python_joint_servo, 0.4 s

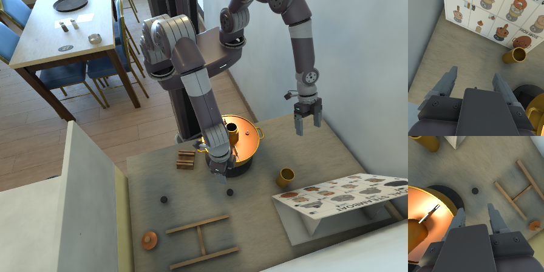R joints 3 46 10 86 10 29 -50, 562 -198 185, 17 7 -98, 62 -78 5, 54. L joints 5 27 47 74 59 6 -67, 580 212 179, 50 -4 -87, -9 -100 0, 84. Torso joints 785. Base. Camera 795 -389 877, -50 26 -83, 52 85 -5
right.servo_j([0.054, 0.811, 0.169, 1.493, 0.169, 0.503, -0.872])
right.gripper.move(0.054)
left.servo_j([0.081, 0.463, 0.813, 1.297, 1.027, 0.099, -1.171])
left.gripper.move(0.084)
torso.move(0.785)
base.move(0.000, 0.000, 0.000)

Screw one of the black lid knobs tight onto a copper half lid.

right.servo_j([0.003, 1.161, 0.101, 1.149, 0.011, 0.698, -0.951])
left.servo_j([0.082, 0.461, 0.814, 1.298, 1.027, 0.100, -1.171])
